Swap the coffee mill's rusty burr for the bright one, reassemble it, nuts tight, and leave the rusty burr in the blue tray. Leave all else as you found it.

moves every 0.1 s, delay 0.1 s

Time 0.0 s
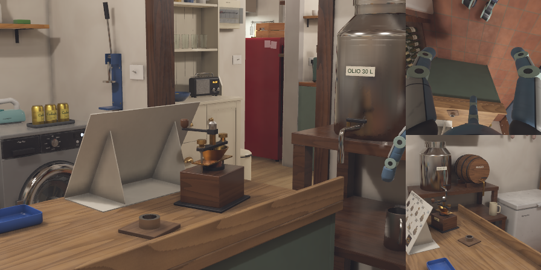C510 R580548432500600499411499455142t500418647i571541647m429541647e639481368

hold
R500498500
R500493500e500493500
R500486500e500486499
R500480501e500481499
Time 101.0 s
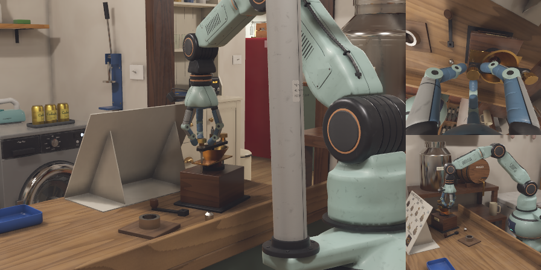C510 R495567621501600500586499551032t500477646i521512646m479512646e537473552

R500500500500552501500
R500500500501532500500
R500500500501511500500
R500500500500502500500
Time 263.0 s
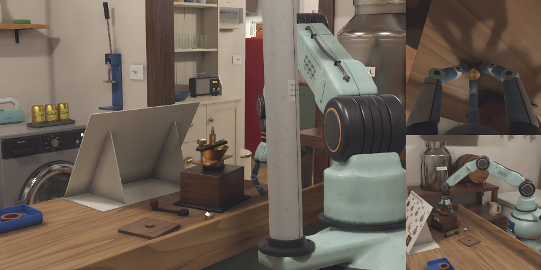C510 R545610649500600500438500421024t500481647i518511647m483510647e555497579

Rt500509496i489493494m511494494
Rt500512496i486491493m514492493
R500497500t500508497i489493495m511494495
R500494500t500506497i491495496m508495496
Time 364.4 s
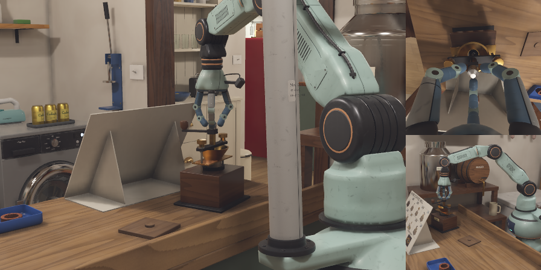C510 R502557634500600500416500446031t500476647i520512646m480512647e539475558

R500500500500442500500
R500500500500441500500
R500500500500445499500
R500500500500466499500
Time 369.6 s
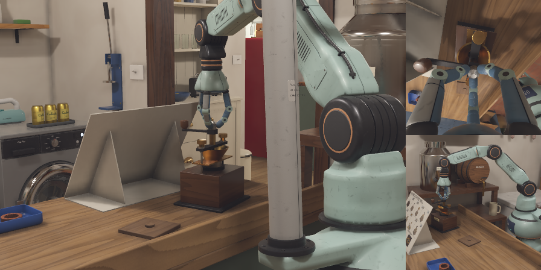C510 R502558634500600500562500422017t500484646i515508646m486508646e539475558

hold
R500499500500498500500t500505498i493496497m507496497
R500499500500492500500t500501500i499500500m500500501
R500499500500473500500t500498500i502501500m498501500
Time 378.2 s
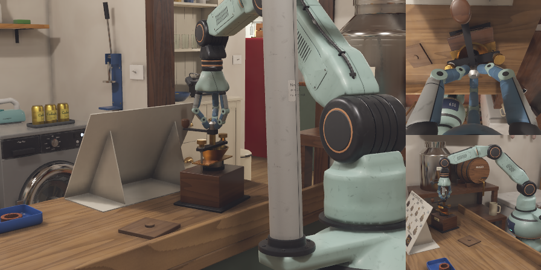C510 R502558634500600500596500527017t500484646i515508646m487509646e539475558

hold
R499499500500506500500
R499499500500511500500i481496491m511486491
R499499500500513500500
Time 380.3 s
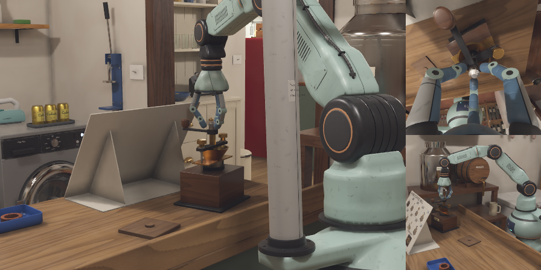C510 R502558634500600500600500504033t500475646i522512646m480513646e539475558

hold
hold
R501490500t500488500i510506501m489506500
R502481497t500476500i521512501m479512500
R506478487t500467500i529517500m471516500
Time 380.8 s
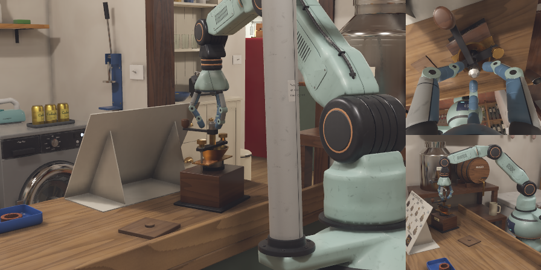C510 R502556634500600500600500504045t500469647i526515646m474515647e539475558

R511479476t500465500i532519500m468518500
R516478465t500469499i528516499m471516499
R520477457
R521476454t500491499m492505499
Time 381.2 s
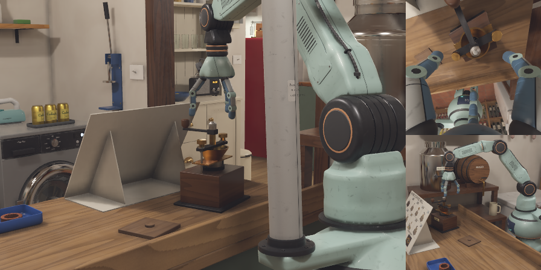C510 R507547625500600501600500504131t500426648i563536648m437536648e544465548

R522477454
R521479456t500501500
R518481461t500501500
R513485471
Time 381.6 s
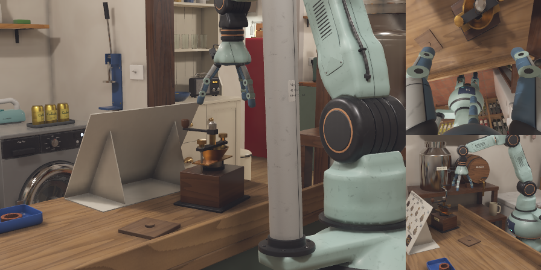C510 R516537605500600501600500504142t500417647i571541647m429541647e553452529

R509490482
R504496491
R501499497
R500500500
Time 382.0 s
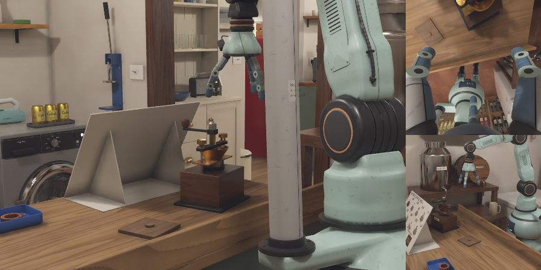C510 R520532596500600501600500504142t500418646i571541647m429541647e558449519

hold
hold
hold
hold
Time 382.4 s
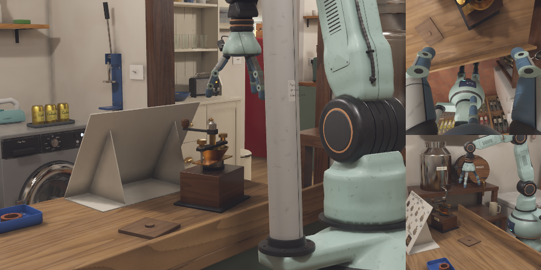C510 R520532596500600500600500504142t500418646i571541647m429541647e558449520

hold
hold
hold
hold
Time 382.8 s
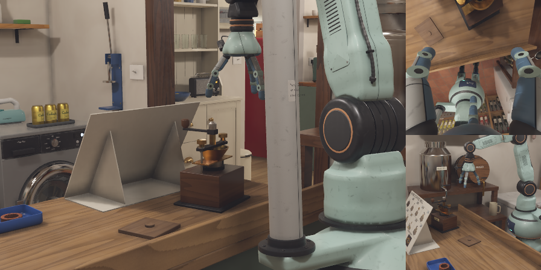C510 R520532596500600500600500504142t500418646i571541647m429541647e557449520

hold
hold
hold
hold
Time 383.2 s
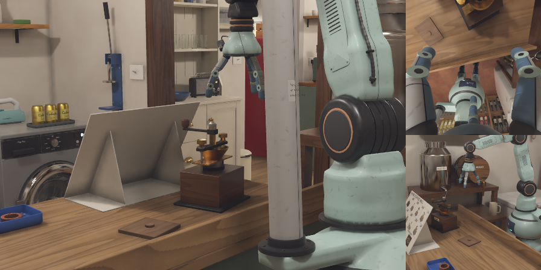C510 R520532596500600500600500504142t500418646i571541647m429541647e557449520

done
